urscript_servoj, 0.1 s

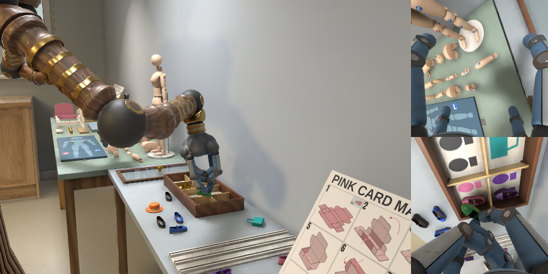R joints 44 51 -94 101 38 -102 108, 645 -190 84, 11 -24 -96, 60 -76 26, 0, tips 0 34 114, 11 0 175, -1 -9 139, -11 0 176. L joints 107 69 -129 144 8 -81 165, 447 467 180, 52 35 -78, 45 -89 -10, 195, tips 0 110 179, 110 0 179, 0 -110 179, -110 0 179. Torso joints 459. Base. Camera 278 -1301 500, 30 93 -21, 95 -31 0
servoj([0.7666, 0.8933, -1.6372, 1.7654, 0.6578, -1.7819, 1.8763]) # right
rq_move(255) # right
set_thumb([0.000, 0.034, 0.114]) # right
set_index([0.011, 0.000, 0.175]) # right
set_middle([-0.001, -0.009, 0.139]) # right
set_ring([-0.011, 0.000, 0.176]) # right
servoj([1.8680, 1.2059, -2.2527, 2.5176, 0.1376, -1.4204, 2.8806]) # left
rq_move(0) # left
set_thumb([0.000, 0.110, 0.179]) # left
set_index([0.110, 0.000, 0.179]) # left
set_middle([0.000, -0.110, 0.179]) # left
set_ring([-0.110, 0.000, 0.179]) # left
set_torso([0.459])
set_base([0.000, 0.000, 0.0000])

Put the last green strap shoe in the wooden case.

servoj([0.6371, 0.9355, -1.6416, 1.7223, 0.6858, -1.7168, 1.7330]) # right
set_thumb([0.000, 0.034, 0.120]) # right
set_index([-0.004, 0.000, 0.165]) # right
set_middle([0.000, -0.016, 0.128]) # right
set_ring([0.004, 0.000, 0.166]) # right
servoj([1.8687, 1.2073, -2.2510, 2.5194, 0.1398, -1.4201, 2.8801]) # left
set_torso([0.458])
set_base([0.000, 0.000, 0.0004])
